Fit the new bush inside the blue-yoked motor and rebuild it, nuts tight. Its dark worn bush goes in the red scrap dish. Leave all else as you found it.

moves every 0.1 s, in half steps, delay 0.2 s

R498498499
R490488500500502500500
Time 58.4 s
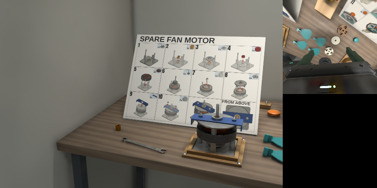C517 R628557427500600500597500523110e583448365

R476470501500506500500
R459448504500510500500
R448432505500512500500
R437428506500514500500
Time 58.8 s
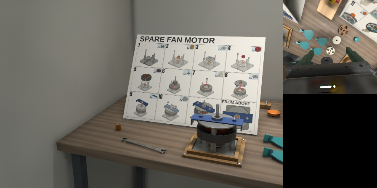C517 R625553428500600500598500520110e581448363

R427434509500516500500
R417446511500518500500
R410456511502518501500
R405470512502518501500
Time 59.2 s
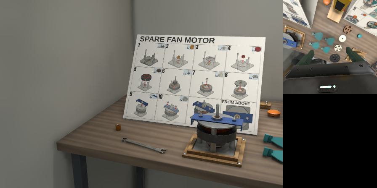C517 R611539430501600500600499509110e574445354

R402482512499520502500
R400492513499520502500
R400494513502518501500
R400494513502518501500
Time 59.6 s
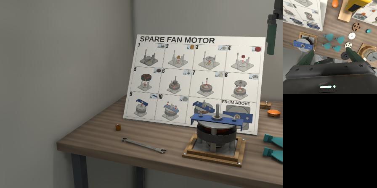C517 R590533432501600500600499494110e570444348

R400494513499520502500
R400496513499520502500
R400496513500518503500
R402496512502518501500
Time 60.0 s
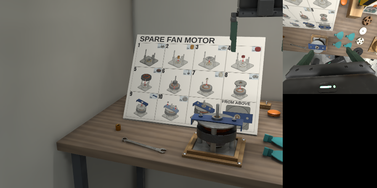C517 R568531435501600500598499480110e566444347

R405496512502518501500
R417496511500516503500
R440496509499512502500
R465500506
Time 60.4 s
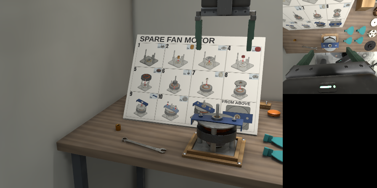C517 R547530438501600500594499466110e563444350

R486500502
hold
R501498498502500501500
hold
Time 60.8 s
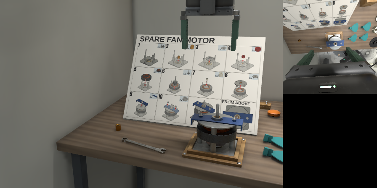C517 R541530439501600500593499463110e560445352

R501500498
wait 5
R502498497
hold
hold
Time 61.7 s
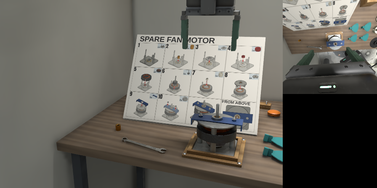C517 R541530439500600500593500463110e560445352

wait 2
R498500499 B500500499
R495500496 B500500498
R494498495500498500500 B501500496
R492498494 B501500495
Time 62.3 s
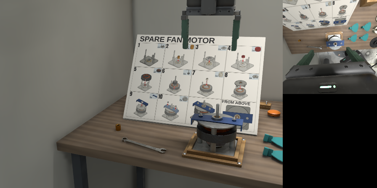C517 R541530439500600500593500463110e560445352

R489500494500498500500 B501500494
R486500492500496500500 B501500492
R483498492500496500500 B502500490
R483498492500496500500 B502499489
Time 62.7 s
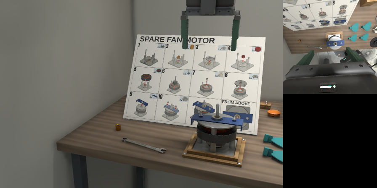C517 R541530438500600500593500463110e560445352

R482500491500496500500 B502499488
R479500488500494500500 B502500487
R477498487500494500500 B502500486
R474498487499494502500 B502499484
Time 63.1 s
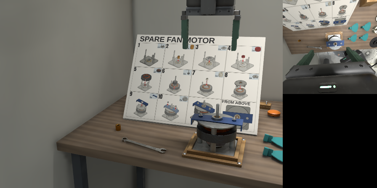C517 R541530439501600500593499463110e561445352

R473500486499494502500 B503499483
R471500485500492500500 B503500482
R470500484502492501500 B503500481
R468498483502492501500 B503499480
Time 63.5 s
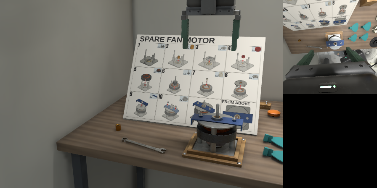C517 R541530438500600500593500463110e562444353

R468498483500492500500 B503499480
R467500484500492500500 B503499479
R464500482500492500500 B504500478
R464498482499490502500 B504500477
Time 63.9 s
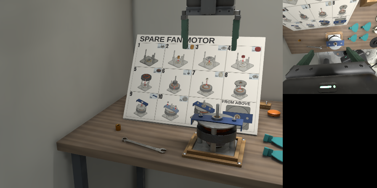C517 R541530438500600500593500463110e563444353

R462498480499490502500 B504499477
R462498480500490500500 B504499476
R462500480500490500500 B504499476
R462500480500492500500 B503499476
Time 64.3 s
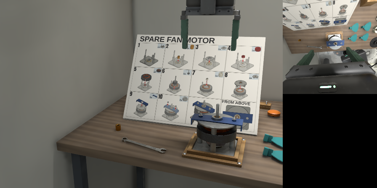C517 R541530438500600500593500463110e565444353

R462500480500492500500 B503499476
R460498479500490500500 B504500475
R459500481499490502500 B504500475
R459500481499490502500 B504499475
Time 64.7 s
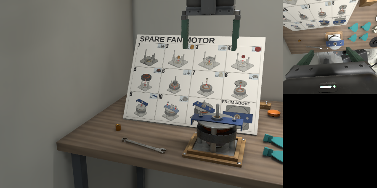C517 R541530438501600500593499462110e566444354

R463500479502490501500 B504499476
R463498479502490501500 B504499476
R462498480500490500500 B504499476
R461498482500490500500 B504499476
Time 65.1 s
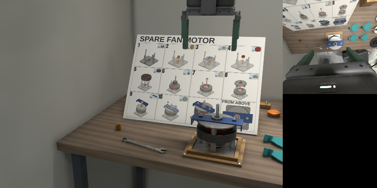C517 R541530438500600500593500463110e568444354

R464500482499492502500 B504500477
R465500483499492502500 B503500478
R465500483500492500500 B503499479
R466498481500492500500 B503499479
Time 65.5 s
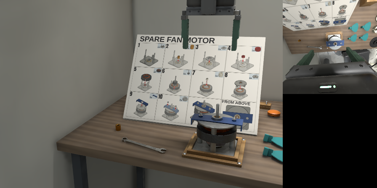C517 R541530438500600500593500462110e570444355

R470498484500492500500 B504499480
R471500485499492502500 B503499480
R473500486499492502500 B503500481
R474498485502492501500 B503500483
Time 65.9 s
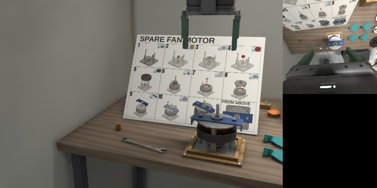C517 R541530438501600500593499462110e571444356

R473498486502494501500 B503500484
R477500487500494500500 B502499485
R479500488500494500500 B502499486
R480500490500496500500 B502500487
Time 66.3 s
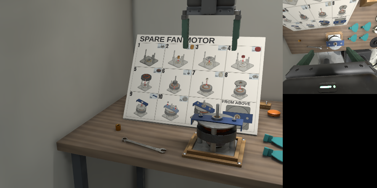C517 R541530438500600500593500462110e573443356

R483500492499496502500 B502500489
R485500493499496502500 B502500490
R488498493500496500500 B501499491
R489498494 B501500493
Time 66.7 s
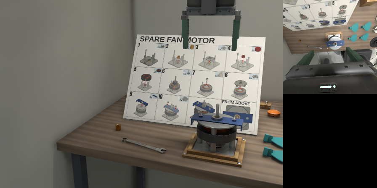C517 R541530439500600500593500462110e574443356

R492500494500498500500 B501500495
R494500495 B501500496
B500500497
R500498497
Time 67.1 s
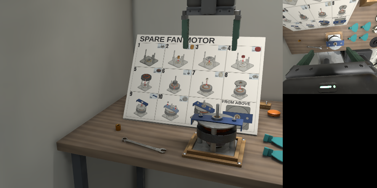C517 R541530439500600500593500462110e574443357

hold
hold
R502502497500502500460
R509516492500514500460
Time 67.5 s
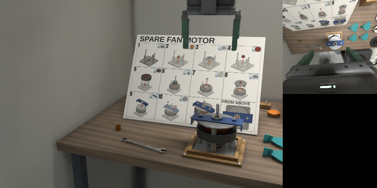C517 R541530438500600500592500462110e574443357

R516534482500528500460
R524552473502544501500
R529566467502554501460
R532574462500560500460
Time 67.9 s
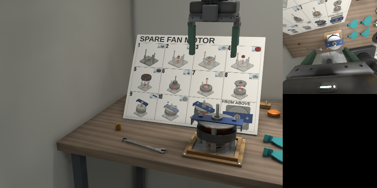C517 R543534437500600500588499452094e575443356

R534576463500562500464
R533574465500562500500
R530570465500560500500
R522558472500552500500
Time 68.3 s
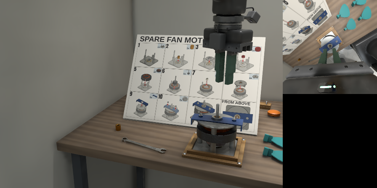C517 R549550429500600500559500419018e576443355

R515546481500540500500
R511540489500530500500
R508536493500522500500
R504520495500512500500
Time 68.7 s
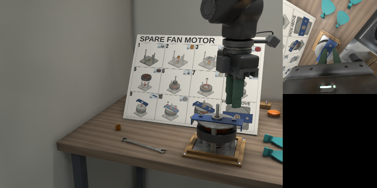C517 R555564423500600500521500402018e575443357

hold
hold
hold
R502500501
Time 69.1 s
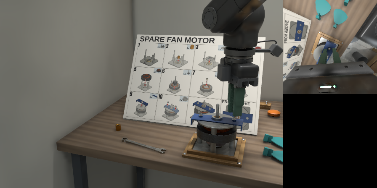C517 R555568422500600500513500401018e573444359

hold
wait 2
R502512501500502500500
R503524502
R502524501
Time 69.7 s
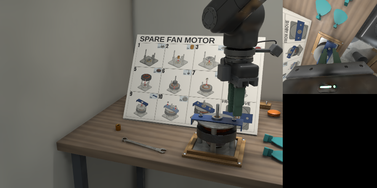C517 R555568422500600500514500401018e573444360

R500516500
R501508498
hold
hold
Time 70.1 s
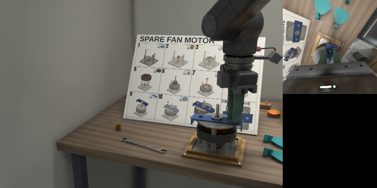C517 R555573423500600500513500401018e571445364

R501500498502500501482
hold
hold
hold
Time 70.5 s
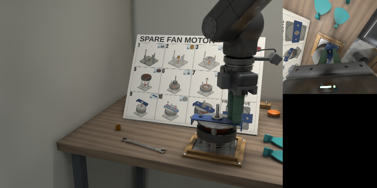C517 R556573423500600500513500401018e571445364

hold
hold
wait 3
R502500501500462500500
R502500501500422500500
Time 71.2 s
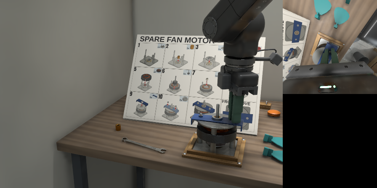C517 R556573423500600500513500401009e571445364

R502500501500402500500
R502500501500392500500
R502500501500388500500
R502500501500390500500
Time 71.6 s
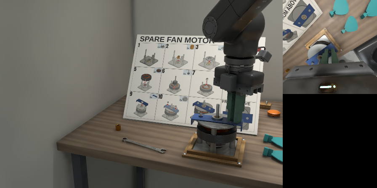C517 R556573423500600500565500424009e571445364

R502500501500390500500
R502500501501388498500
R502500501500388500500
R502500501500388500500
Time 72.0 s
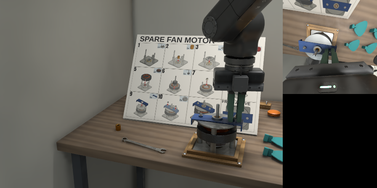C517 R556573423500600500600500496009e571445364

R502500501502390501500
R502500501502390501500
R502500501502388501500
R502500501501388498500
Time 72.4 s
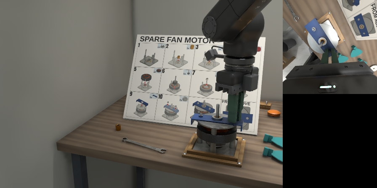C517 R555573423500600500570501572009e571445364

R502500501503390500500
R502500501502390501500
R502500501500390500500
R502500501500388500500
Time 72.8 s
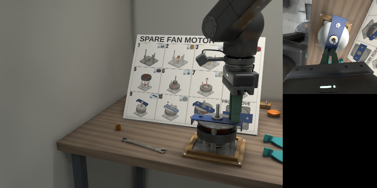C517 R555573423500600500494500600009e571445364

R502500501500388500500
R502500501502390501500
R502500501502390501500
R502500501500390500500
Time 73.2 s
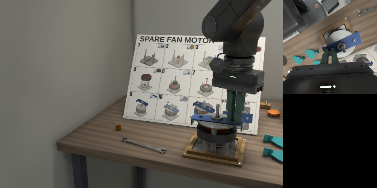C517 R555573423500600499428500570009e571445364

R502500501500396500500
R502500501502410501510
R502500501502446501509
hold
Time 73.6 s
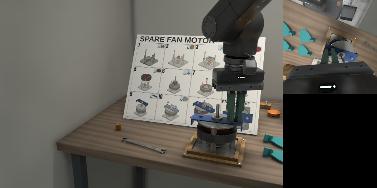C517 R556573423500600499401500488009e571445364

hold
R500500500500500500500
hold
R501498498500506500500
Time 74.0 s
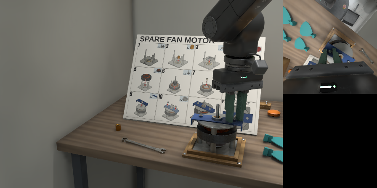C517 R556573423500600500404500473018e571445364

R503498500500536500500
R501500498500570500500
R501500498500594500500
R501500498500604500500
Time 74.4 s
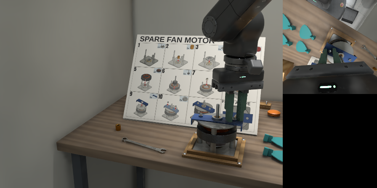C517 R556573423500600500401500483018e571445364

R500500500500608500500
R500500500500610500500
R500498500500612500500
R501498498500610500500
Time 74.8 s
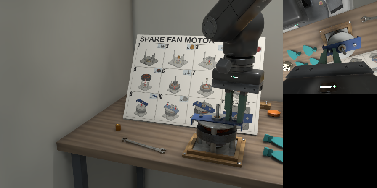C517 R555573423500600500423500564018e571445364

R501500498500610500500
R503500500500610500500
R503500500500610500500
R500500500500610500500
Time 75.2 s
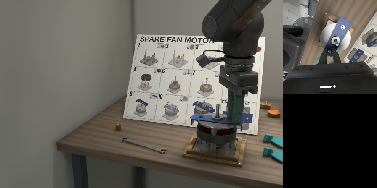C517 R555573423500600500496500600018e571445364

R500500500499610502500
R501498498499610502500
R501498498500610500500
R501500498500610500500
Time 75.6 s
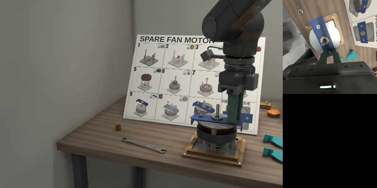C517 R555573423500600500563500577018e571445364

R500500500500612500500
R500500500500612500500
R501500498500610500500
R503500500500610500500
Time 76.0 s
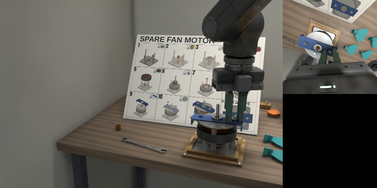C517 R555573423500600500600500494018e571445364

R503498500500610500500
R501498498500610500500
R501500498500610500500
R500500500502608501500
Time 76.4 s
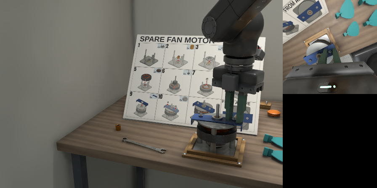C517 R556573423501600500563500422018e571445364

R500500500502600501500
R501500498500584500500
R501500498500550500500
R500498500500518500500
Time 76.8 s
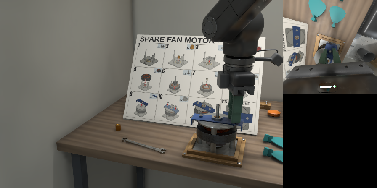C517 R556573423500600500490500400018e571445364

hold
R501500498500500500482
hold
hold
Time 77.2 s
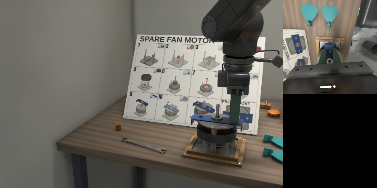C517 R555573423500600500476500403018e571445364

hold
R502498501
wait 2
R502498501500464500500
R502498501500426500500
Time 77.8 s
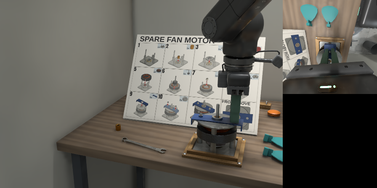C517 R555573423500600500476500403009e571445364

R502498501500404500500
R502498501500394500500
R502498501500390500500
R502498501500388500500
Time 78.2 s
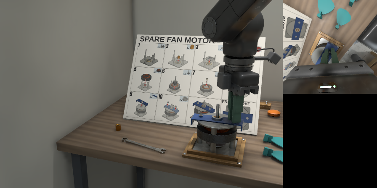C517 R555573423500600500530500405009e571445364

R502498501500388500500
R502498501500388500500
R502498501500388500500
R502498501500388500500
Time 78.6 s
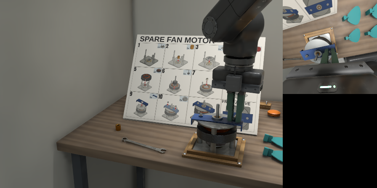C517 R556573423500600500591500458009e571445363

R502498501500388500500
R502498501500388500500
R502498501500388500500
R502498501500388500500
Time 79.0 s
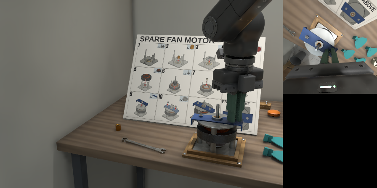C517 R556573423500600500592500540009e571445363

R500498500500388500500
R500498500500388500500
R500498500500390500500
R500498500500390500500
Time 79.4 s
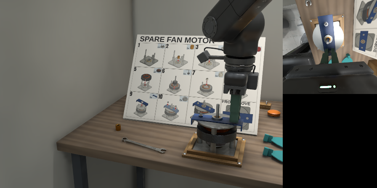C517 R556573423500600500542500591009e571445364

R500498500500390500500
R500498500500390500500
R500498500500390500500
R500498500500390500500
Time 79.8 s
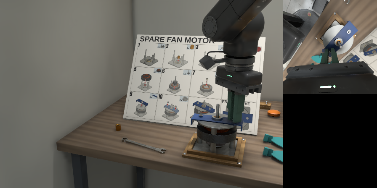C517 R556573423500600500451500587009e571445364

R500498500500390500500
R500498500500390500500
R500498500500400500500
R500498500500416500510
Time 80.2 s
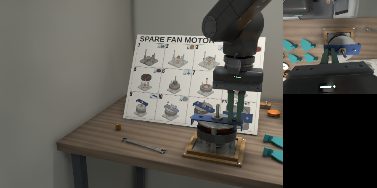C517 R556573423500600500406500533009e571445364

R500498500500450500509
R500498500500482500500
hold
R503500500500506500500
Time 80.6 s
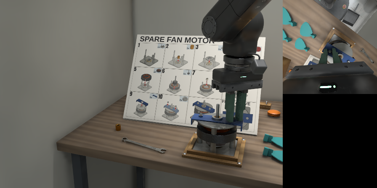C517 R555573423500600500404500474016e571445364

R503500500500536500500
R501500498500570500500
R501500498500594500500
R501500498500606500500
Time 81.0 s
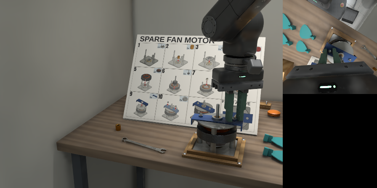C517 R556572423500600500400500490018e571445364

R501500498500610500500
R501500498500610500500
R501498498500610500500
R500498500500610500500
